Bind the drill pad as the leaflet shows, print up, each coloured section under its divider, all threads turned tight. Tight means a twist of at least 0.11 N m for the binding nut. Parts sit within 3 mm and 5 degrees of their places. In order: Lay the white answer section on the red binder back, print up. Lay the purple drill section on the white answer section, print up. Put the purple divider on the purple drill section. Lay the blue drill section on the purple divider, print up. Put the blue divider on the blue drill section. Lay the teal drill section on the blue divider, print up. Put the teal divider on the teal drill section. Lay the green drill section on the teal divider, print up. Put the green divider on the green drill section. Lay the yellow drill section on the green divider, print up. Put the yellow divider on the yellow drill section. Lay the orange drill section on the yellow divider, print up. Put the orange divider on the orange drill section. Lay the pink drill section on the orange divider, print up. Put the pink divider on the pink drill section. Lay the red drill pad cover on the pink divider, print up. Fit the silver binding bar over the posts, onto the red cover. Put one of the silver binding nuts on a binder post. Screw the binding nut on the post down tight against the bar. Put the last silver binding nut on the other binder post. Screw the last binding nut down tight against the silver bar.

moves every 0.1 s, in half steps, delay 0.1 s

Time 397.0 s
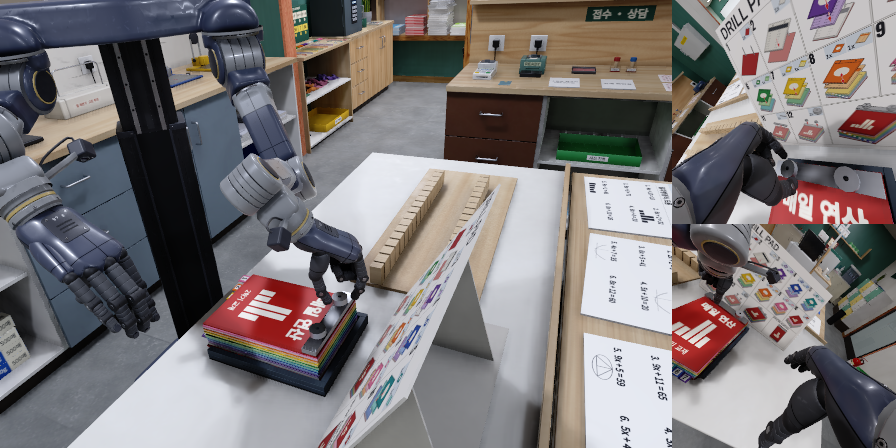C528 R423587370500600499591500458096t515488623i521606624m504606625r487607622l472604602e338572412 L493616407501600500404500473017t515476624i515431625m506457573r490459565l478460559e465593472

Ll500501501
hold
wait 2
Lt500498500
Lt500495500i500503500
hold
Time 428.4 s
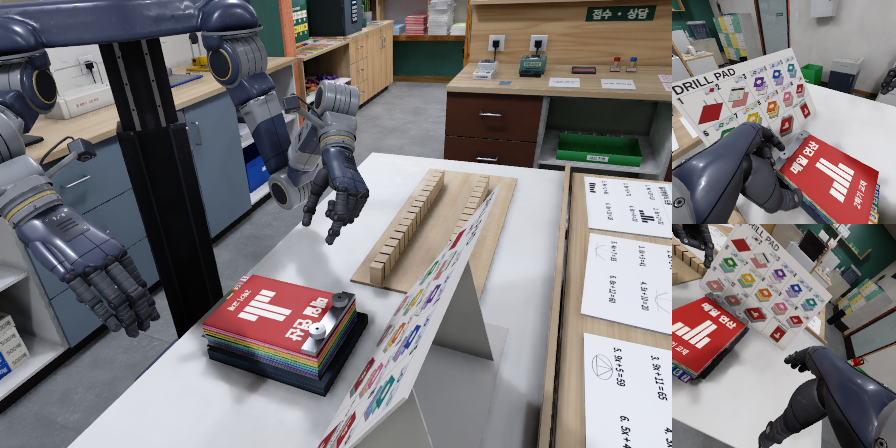C528 R423587370500600499591500458096t515488623i521606624m504606625r487607622l472604602e338572412 L484591427460587472445501583040t515491624i515416626m506456574r490460566l479461560e467608504

L490490522508500493500
L497496511503500498500
hold
hold
hold
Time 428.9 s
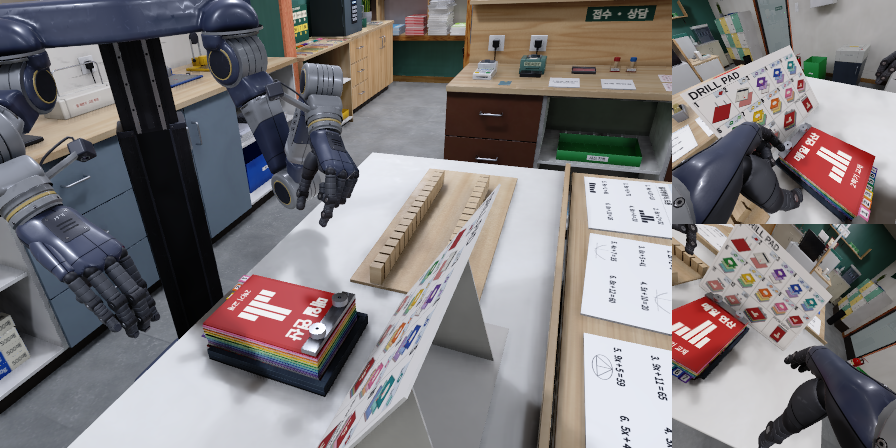C528 R423587370500600499591500458096t515488623i521606624m504606625r487607622l472604602e338572412 L483589431464590476444500583040t515491624i515416626m506456574r490460566l479461560e467608503

hold
hold
hold
hold
hold
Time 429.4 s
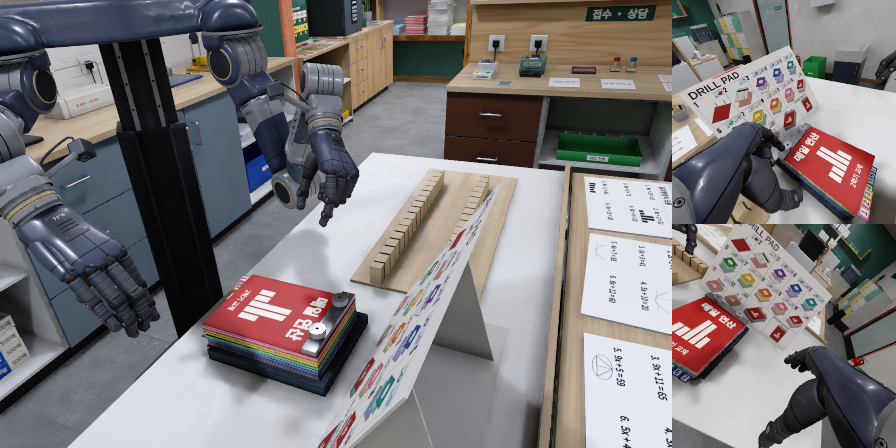C528 R423587370500600499591500458096t515488623i521606624m504606625r487607622l472604602e338572412 L483589431464590476444500583040t515491624i515416626m506456574r490460566l479461560e467608503

hold
hold
hold
hold
hold
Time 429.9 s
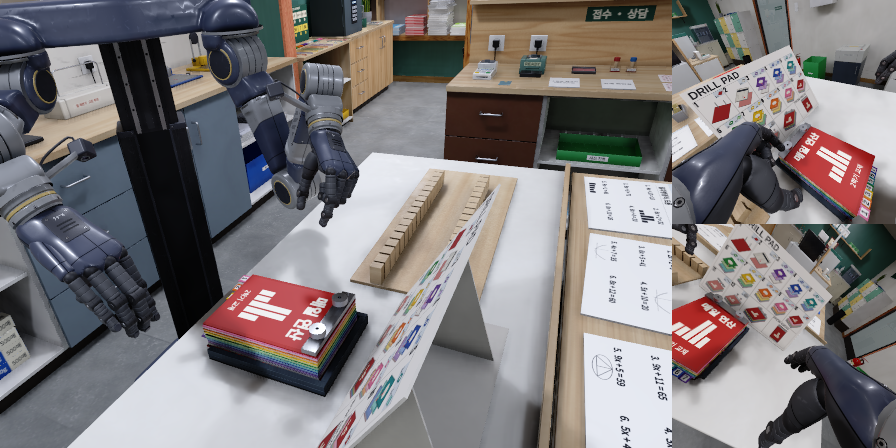C528 R423587370500600499591500458096t515488623i521606624m504606625r487607622l472604602e338572412 L483589431464590476444500583040t515491624i515416626m506456574r490460566l479461560e467608503

done
